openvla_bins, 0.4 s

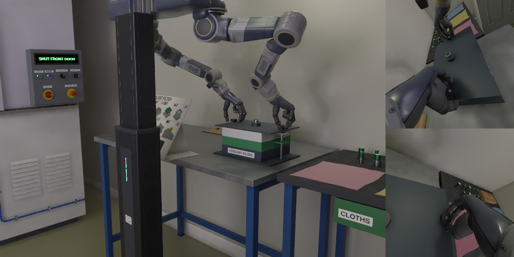R 383 -10 1509, 1 99 16, 98 -5 21, 13, tips 11 32 123, 23 67 125, 5 53 120, -10 43 56, -22 42 51. L 197 -43 1711, 1 99 17, -89 -7 45, 46, tips 15 -16 124, 24 -77 125, 6 -77 125, -10 -40 66, -22 -39 59. Base. Camera 1270, -1 -99 -17

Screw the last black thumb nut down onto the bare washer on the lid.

128 128 128 128 128 128 98 129 116 129 128 140 128 128 144 131 128 127 130 128 128 128 128 128 128 128 128 128 122 128 128 128 128 128 128 128 128 128 128 128 128 128 128 128 128 128 128
